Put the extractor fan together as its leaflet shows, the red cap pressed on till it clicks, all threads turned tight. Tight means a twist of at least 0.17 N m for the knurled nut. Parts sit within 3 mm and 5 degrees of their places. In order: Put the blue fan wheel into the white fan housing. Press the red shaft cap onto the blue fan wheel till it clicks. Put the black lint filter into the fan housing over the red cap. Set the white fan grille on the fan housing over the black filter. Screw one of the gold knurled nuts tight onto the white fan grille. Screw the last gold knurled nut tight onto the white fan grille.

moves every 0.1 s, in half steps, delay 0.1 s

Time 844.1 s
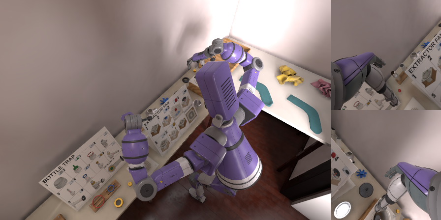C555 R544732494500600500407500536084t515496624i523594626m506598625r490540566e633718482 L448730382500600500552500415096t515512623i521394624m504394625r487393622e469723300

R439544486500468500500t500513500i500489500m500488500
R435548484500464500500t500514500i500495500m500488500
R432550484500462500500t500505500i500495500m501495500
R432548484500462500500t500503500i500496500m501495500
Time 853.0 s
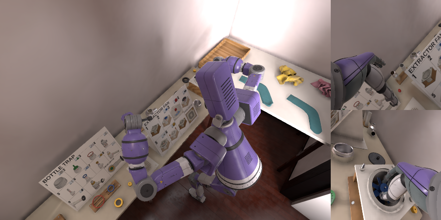C555 R565794522500600500400500494024t515525624i524565625m506564625r490543556e642730478 L448730382500600500552500415096t515512623i521394624m504394625r487393622e469723300

Rt499499500i500501500m500501501
Rt499499500i500502500m500502500
R497500500t500498500i500502500m500503500
R497484500499500498500t500498500i500503500m500504500
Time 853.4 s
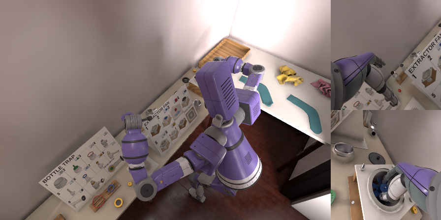C555 R565794522500600500400500493027t515523625i524566625m506564625r490543556e642730478 L448730382500600500552500415096t515512623i521394624m504394625r487393622e469723300

R497460500t500497500i500504500m500506500
R499430498t500499500
R499412496500502500500i500503500m500504500r500499504
R491400486500506500500r500497506
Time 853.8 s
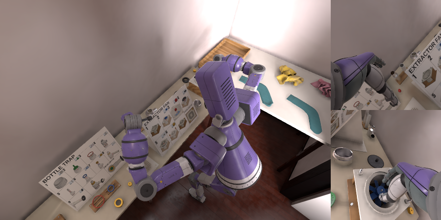C555 R565786522500600500400500493034t515521625i524570626m506570625r490543556e643729477 L447730382500600500552500415096t515512623i521394624m504394625r487393622e469723300

R482396476500512500500r500497507
R473398462500520500500r500499505
R467406452500526500500r500500504
R462408446500528500500
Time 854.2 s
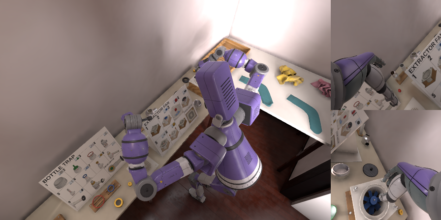C555 R562766517500600500400500502036t515521625i524572626m506572625r490540563e645726476 L447730382500600500552500415096t515512623i521394624m504394625r487393622e469723300

R461412444499528498500
R461412444497530500500r500500501
R461412444498530501500e470484517 Le499500498
R465418449498526501500e464480522
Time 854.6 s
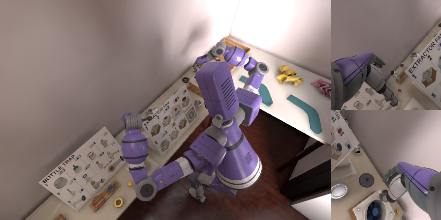C555 R554747505501600500403501522036t515521625i524572626m506572625r490540566e642724478 L447730382500600500552500415096t515512623i521394624m504394625r487393622e469723300

R470430455500522500500e460480523
R476450465499518498500e463486521
R484464477500512500500
R493482488
